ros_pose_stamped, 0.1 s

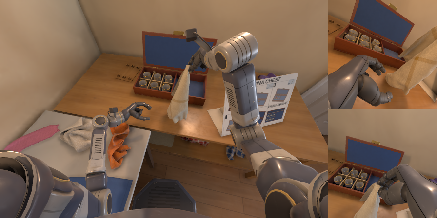R 542 -81 1153, 23 38 -90, 95 -28 13, 0, tips 16 47 121, 25 54 125, 5 51 123, -10 43 56, -22 41 51. L 481 110 905, 2 -91 -41, -100 -3 0, 51, tips 15 -14 125, 23 -80 125, 6 -80 125, -10 -40 66, -22 -39 60. Base. Head 3 55. Camera 105 4 1480, 58 3 -82, 5 -100 0
right_pose: {position: {x: 0.5421, y: -0.0814, z: 1.1528}, orientation: {x: -0.771, y: -0.595, z: -0.212, w: 0.080}}
right_gripper: {position: 0.0000}
right_thumb: {thumb_x: 0.0158, thumb_y: 0.0472, thumb_z: 0.1214}
right_index: {index_x: 0.0254, index_y: 0.0535, index_z: 0.1252}
right_middle: {middle_x: 0.0052, middle_y: 0.0508, middle_z: 0.1229}
right_ring: {ring_x: -0.0099, ring_y: 0.0433, ring_z: 0.0558}
right_little: {little_x: -0.0220, little_y: 0.0415, little_z: 0.0512}
left_pose: {position: {x: 0.4805, y: 0.1095, z: 0.9053}, orientation: {x: 0.601, y: -0.587, z: 0.389, w: 0.378}}
left_gripper: {position: 0.0510}
left_thumb: {thumb_x: 0.0146, thumb_y: -0.0139, thumb_z: 0.1246}
left_index: {index_x: 0.0234, index_y: -0.0799, index_z: 0.1253}
left_middle: {middle_x: 0.0063, middle_y: -0.0800, middle_z: 0.1253}
left_ring: {ring_x: -0.0098, ring_y: -0.0398, ring_z: 0.0663}
left_little: {little_x: -0.0215, little_y: -0.0393, little_z: 0.0599}
base: {forward: 0.0000, left: 0.0000, turn_left: 0.000}
head: {pan: 0.053, tilt: 0.954}

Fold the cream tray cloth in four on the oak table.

right_pose: {position: {x: 0.5423, y: -0.0811, z: 1.1527}, orientation: {x: -0.771, y: -0.595, z: -0.212, w: 0.080}}
right_gripper: {position: 0.0005}
right_thumb: {thumb_x: 0.0181, thumb_y: 0.0659, thumb_z: 0.1117}
right_index: {index_x: 0.0210, index_y: 0.0410, index_z: 0.1190}
right_middle: {middle_x: 0.0051, middle_y: 0.0428, middle_z: 0.1182}
right_ring: {ring_x: -0.0101, ring_y: 0.0427, ring_z: 0.0563}
right_little: {little_x: -0.0217, little_y: 0.0415, little_z: 0.0512}
left_pose: {position: {x: 0.4993, y: 0.1044, z: 0.9091}, orientation: {x: 0.585, y: -0.577, z: 0.407, w: 0.399}}
left_gripper: {position: 0.0511}
left_thumb: {thumb_x: 0.0148, thumb_y: -0.0143, thumb_z: 0.1246}
left_index: {index_x: 0.0234, index_y: -0.0801, index_z: 0.1253}
left_middle: {middle_x: 0.0062, middle_y: -0.0797, middle_z: 0.1253}
left_ring: {ring_x: -0.0098, ring_y: -0.0398, ring_z: 0.0664}
left_little: {little_x: -0.0214, little_y: -0.0392, little_z: 0.0591}
